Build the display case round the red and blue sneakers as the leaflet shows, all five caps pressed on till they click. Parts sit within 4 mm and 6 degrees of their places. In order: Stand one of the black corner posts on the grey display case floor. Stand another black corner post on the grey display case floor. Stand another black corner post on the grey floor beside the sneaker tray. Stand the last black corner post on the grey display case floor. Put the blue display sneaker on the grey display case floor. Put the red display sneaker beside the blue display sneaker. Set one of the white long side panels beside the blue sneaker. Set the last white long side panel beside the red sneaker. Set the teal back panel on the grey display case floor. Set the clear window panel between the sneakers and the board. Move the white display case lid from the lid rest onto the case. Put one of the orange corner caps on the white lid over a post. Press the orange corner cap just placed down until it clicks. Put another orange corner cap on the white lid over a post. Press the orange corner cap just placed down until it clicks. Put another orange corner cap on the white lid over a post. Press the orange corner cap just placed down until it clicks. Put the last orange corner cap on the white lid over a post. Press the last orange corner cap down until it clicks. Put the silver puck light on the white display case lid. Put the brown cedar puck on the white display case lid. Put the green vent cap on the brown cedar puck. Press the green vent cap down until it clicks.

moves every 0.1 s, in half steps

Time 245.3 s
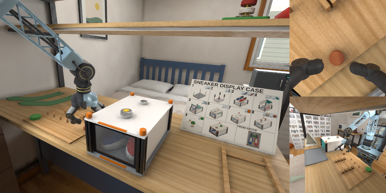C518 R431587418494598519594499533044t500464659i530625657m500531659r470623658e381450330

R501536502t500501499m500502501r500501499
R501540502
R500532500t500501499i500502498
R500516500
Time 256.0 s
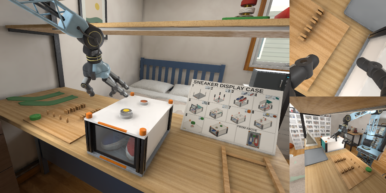C518 R446550427503592538600496502072t500452676i530625657m500547678r470625657e379448315

R385528515
R385530515500502500500
R387532514500502500500
R386532512500504500500
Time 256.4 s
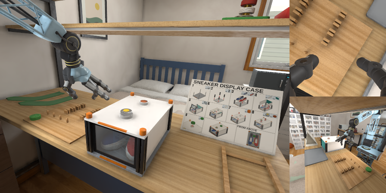C518 R426556430504592538600495500072t500452676i530625657m500547678r470625657e376447308

R395530512500504500500
R407528512501504502500
R419526509
R425526507501502502500
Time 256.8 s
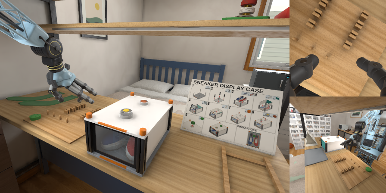C518 R404562433505592539600495497072t500452676i530625657m500547678r470625657e374447306

R426524509500504500500
R426524509500504500500
R428524508501504502500
R428526508501504502500
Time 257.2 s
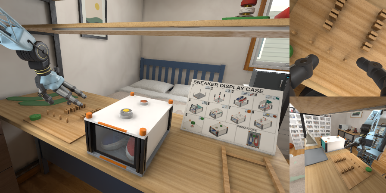C518 R390567435507592539600495494072t500452676i530625657m500547678r470625657e373447308

R428528508501504502500
R428528508501504502500
R430526507501506502500
R428526508501506502500
